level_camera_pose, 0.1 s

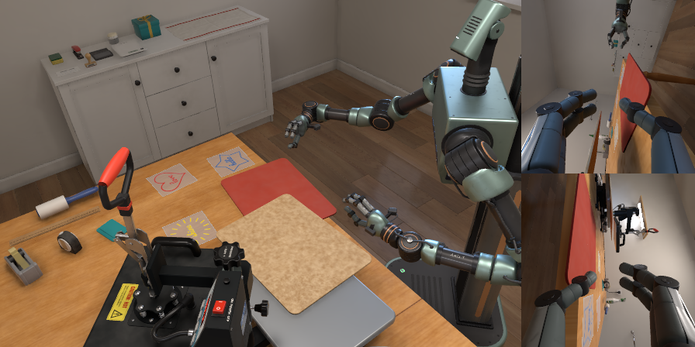R 33 987 1481, -42 0 -91, 0 -100 0, 32, tips 0 -25 146, 12 24 147, -12 24 147. L 199 981 1080, -64 -6 77, 2 100 10, 31, tips 0 24 145, 12 -24 146, -12 -24 146. Camera 1062, -5 61 79, 100 8 0
R508747620458500409500400500032t500500500i500500500m500500500 L550745520436494577502600510031t500500500i500500500m500500500

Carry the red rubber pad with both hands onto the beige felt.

R509749620457500410500400500032 L552749525437496578500600505032
